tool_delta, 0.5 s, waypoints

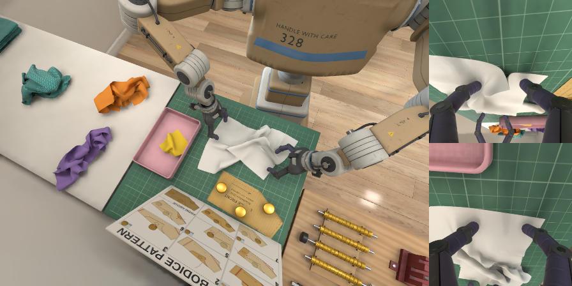R -27 725 325, 22 97 -11, 43 0 90, 64, tips 0 -40 146, 0 40 147. L 165 721 190, -47 85 25, -46 0 -89, 56, tips 0 37 146, 0 -36 146. Base. Camera 1522, -7 94 34, 100 7 0

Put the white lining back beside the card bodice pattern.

R500500501500500500490t500505500i500495500 L502500503500500500490t500495500i500505500
